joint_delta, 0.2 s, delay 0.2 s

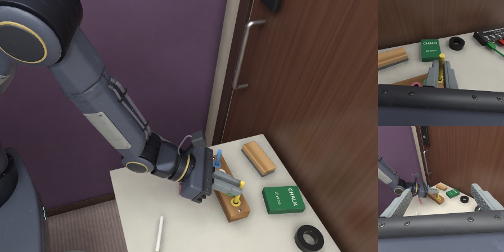R joints 51 -1 -1 115 67 86 50, 382 -319 1144, 66 74 -15, 75 -67 1, 110. L joints -43 61 -30 111 -3 -44 10, 578 -30 897, 83 -37 -42, -41 -91 0, 8. Torso joints 506. Camera 318 -329 1490, 28 62 -74, 94 -34 7

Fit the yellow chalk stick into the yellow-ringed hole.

L507517504494504487500497
